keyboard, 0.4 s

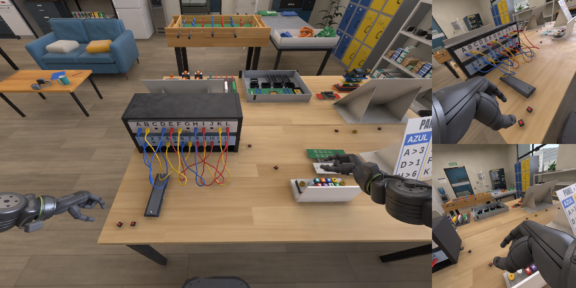R 344 437 311, -58 64 49, 65 0 76, 12, tips 13 22 105, 13 56 105, 5 36 62, -8 34 55, -18 33 50. L -384 556 203, 37 92 -16, -39 0 -92, 18, tips 13 -18 105, 13 -60 105, 5 -37 63, -8 -34 55, -18 -33 50. Base. Head 0 48. Camera 691, 0 74 67, 100 0 0

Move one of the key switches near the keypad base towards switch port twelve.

R> x1 L> a3 f48 s3 i1 e1 j2
